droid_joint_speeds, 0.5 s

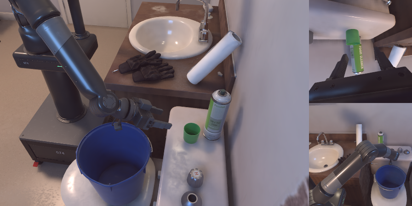R joints -35 56 16 84 69 44 46, 433 645 404, -35 77 -54, -87 -48 -12, 70. Camera 992 699 1023, -71 -11 -70, -15 99 0

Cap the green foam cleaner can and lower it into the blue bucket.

[0.16, 0.27, 0.29, -0.02, 0.54, -0.12, -0.30, 0.36]
